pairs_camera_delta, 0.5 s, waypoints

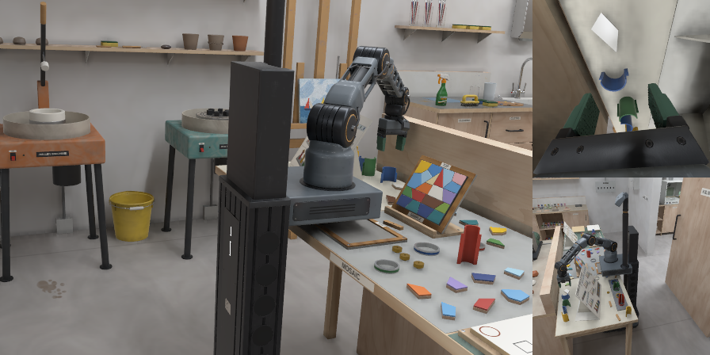R 457 -112 2142, -7 96 25, -92 4 -40, 72. Base. Camera 1426, 5 -96 -27

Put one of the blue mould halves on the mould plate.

position x=+6 y=+60 z=+34 rotation rx=+0.2 ry=+0.4 rz=-0.4 | base forward=+0 left=+0 turn_left=+0.0
